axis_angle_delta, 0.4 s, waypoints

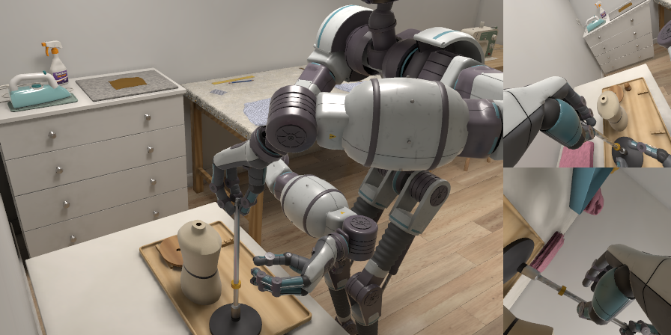R 629 352 177, 87 -49 1, 49 87 0, 32, tips 21 32 153, 30 84 155, 6 84 154. L 675 332 343, 1 0 -100, -51 86 0, 0, tips 23 -47 152, 33 -65 154, 9 -69 154. Camera 976 1015 833, -38 -79 -48, -91 42 3

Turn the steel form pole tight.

right position: 0.0 0.0 0.0; gripper: 3.2; thumb: 0.0 0.1 0.0; index: 0.0 0.0 0.0; middle: 0.0 0.0 0.0
left position: 0.2 0.1 0.0; rotation: 0.00 0.01 -1.00 44.6; thumb: -0.4 -0.8 -0.3; index: 0.0 0.2 -0.1; middle: 0.0 0.5 -0.2
